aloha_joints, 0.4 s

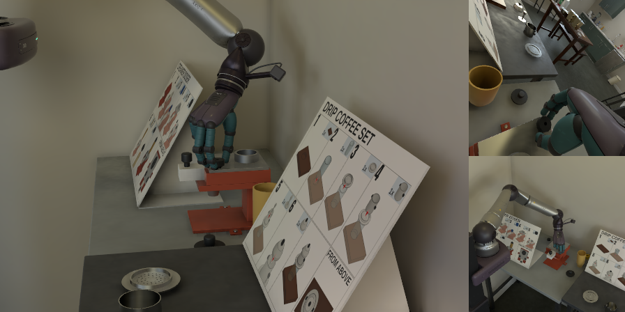R joints -23 85 -53 72 31 66 112, 538 -147 108, 1 1 -100, -69 -72 -1, 30, tips 15 24 125, 24 69 125, 6 68 125, -10 40 59, -22 41 53. Torso joints 857. Base. Camera 475 -1520 509, 7 96 -28, 100 -7 -1
[-0.405, 1.476, -0.931, 1.256, 0.538, 1.146, 1.953, 0.31, 0.015, 0.024, 0.125, 0.024, 0.069, 0.125, 0.006, 0.068, 0.125, -0.010, 0.040, 0.059, -0.022, 0.041, 0.053, 0.857, 0.000, 0.000, 0.000]

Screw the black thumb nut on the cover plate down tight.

[-0.457, 1.258, -0.728, 1.729, 0.310, 0.166, 1.149, 0.32, 0.015, 0.024, 0.125, 0.024, 0.068, 0.125, 0.006, 0.069, 0.126, -0.010, 0.040, 0.063, -0.021, 0.040, 0.059, 0.857, 0.000, 0.000, 0.000]
